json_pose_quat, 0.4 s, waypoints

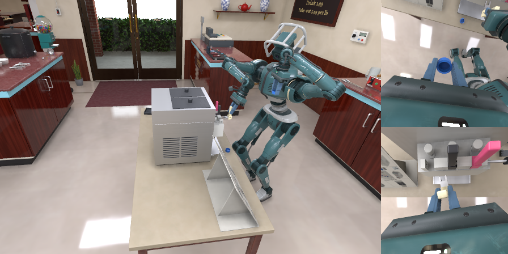R 478 97 294, 46 -4 -89, -7 -100 1, 17. L 341 298 496, 5 -2 -100, -26 -97 1, 34. Base. Camera 1251 1161 944, -36 -78 -52, -92 40 3
{"right": {"position": [0.478, 0.097, 0.294], "rotation": [0.014, 0.971, -0.034, 0.237], "gripper": 0.017}, "left": {"position": [0.341, 0.298, 0.496], "rotation": [0.007, 0.991, -0.131, 0.028], "gripper": 0.034}, "base": [0.000, 0.000, 0.000]}

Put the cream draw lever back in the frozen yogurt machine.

{"right": {"position": [0.500, 0.123, 0.300], "rotation": [0.004, 0.970, 0.001, 0.243], "gripper": 0.000}, "left": {"position": [0.341, 0.298, 0.497], "gripper": 0.000}, "base": [0.000, 0.000, -0.001]}
